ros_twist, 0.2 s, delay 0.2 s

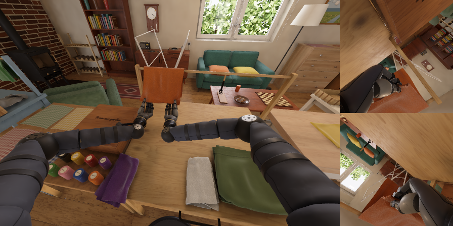R 678 -30 1041, 83 -7 56, 56 -5 -83, 0, tips 15 40 125, 22 52 126, 4 50 125, -13 48 122, -27 49 109. L 700 153 1040, 83 -8 56, -56 5 83, 0, tips 14 -44 125, 22 -55 127, 2 -53 127, -12 -48 122, -28 -49 109. Base. Head 0 41. Camera 135 0 1438, 75 0 -66, 0 -100 0

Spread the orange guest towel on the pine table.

right_twist: {linear: {x: -0.017, y: 0.001, z: 0.029}, angular: {x: 0.04, y: 0.04, z: 0.00}}
right_gripper: {position: 0.000}
right_thumb: {thumb_x: 0.000, thumb_y: 0.000, thumb_z: 0.000}
right_index: {index_x: 0.000, index_y: 0.000, index_z: 0.000}
right_middle: {middle_x: 0.000, middle_y: 0.000, middle_z: 0.000}
right_ring: {ring_x: 0.000, ring_y: 0.000, ring_z: 0.000}
right_little: {little_x: 0.000, little_y: 0.000, little_z: 0.000}
left_twist: {linear: {x: -0.024, y: 0.000, z: 0.034}, angular: {x: 0.00, y: 0.04, z: 0.05}}
left_gripper: {position: 0.000}
left_thumb: {thumb_x: 0.000, thumb_y: 0.000, thumb_z: 0.000}
left_index: {index_x: 0.000, index_y: 0.000, index_z: 0.000}
left_middle: {middle_x: 0.000, middle_y: 0.000, middle_z: 0.000}
left_ring: {ring_x: 0.000, ring_y: 0.000, ring_z: 0.000}
left_little: {little_x: 0.000, little_y: 0.000, little_z: 0.000}
cmd_vel: {linear: {x: 0.000, y: 0.000}, angular: {z: 0.00}}
head: {pan: 0.00, tilt: 0.00}
